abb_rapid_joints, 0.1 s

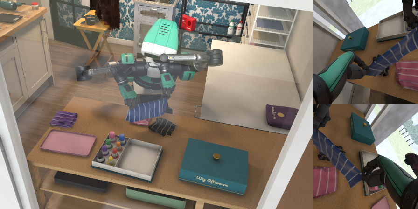R joints 126 67 -74 110 98 -80 13, 542 -217 978, 0 0 -100, 84 54 0, 0, tips 17 43 122, 24 55 125, 5 52 123, -10 43 56, -22 42 51. L joints 150 23 -91 112 93 -97 98, 460 -14 980, -1 0 -100, -98 -21 1, 0, tips 12 -46 124, 22 -44 123, 7 -60 125, -10 -43 56, -22 -42 51. Torso joints 87. Base. Camera 1892 -365 1993, -79 17 -59, 16 98 7
T_ROB_R: MoveAbsJ [125.7,67.5,-73.7,109.8,97.8,-79.8,13.3], vmax, fine, tool0;
T_ROB_R: g_MoveTo 0.0;
T_ROB_R: Set_thumb [16.6,42.7,122.5];
T_ROB_R: Set_index [23.6,54.6,125.2];
T_ROB_R: Set_middle [5.3,51.5,123.4];
T_ROB_R: Set_ring [-10.4,42.7,56.3];
T_ROB_R: Set_little [-22.0,42.1,51.3];
T_ROB_L: MoveAbsJ [150.1,22.7,-90.5,111.7,93.3,-96.7,98.5], vmax, fine, tool0;
T_ROB_L: g_MoveTo 0.0;
T_ROB_L: Set_thumb [11.7,-46.4,123.8];
T_ROB_L: Set_index [22.3,-43.5,123.3];
T_ROB_L: Set_middle [6.7,-59.8,125.2];
T_ROB_L: Set_ring [-10.0,-42.7,56.1];
T_ROB_L: Set_little [-21.7,-41.6,51.0];
Set_torso [87.3];
Set_base [0.0,0.0,0.0];

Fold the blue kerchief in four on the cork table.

T_ROB_R: MoveAbsJ [125.1,68.8,-73.1,108.5,99.4,-79.9,9.2], vmax, fine, tool0;
T_ROB_R: Set_thumb [16.8,55.7,117.2];
T_ROB_R: Set_index [21.5,45.1,121.1];
T_ROB_R: Set_middle [5.9,46.8,121.2];
T_ROB_R: Set_ring [-10.6,43.0,56.2];
T_ROB_R: Set_little [-21.3,41.6,52.0];
T_ROB_L: MoveAbsJ [150.3,19.3,-90.3,109.6,93.9,-97.8,101.0], vmax, fine, tool0;
T_ROB_L: Set_thumb [16.5,-64.8,115.6];
T_ROB_L: Set_index [21.0,-40.6,121.4];
T_ROB_L: Set_middle [5.6,-50.3,121.3];
T_ROB_L: Set_ring [-10.1,-42.9,55.9];
T_ROB_L: Set_little [-21.0,-40.8,51.7];
Set_base [0.1,0.0,0.0];
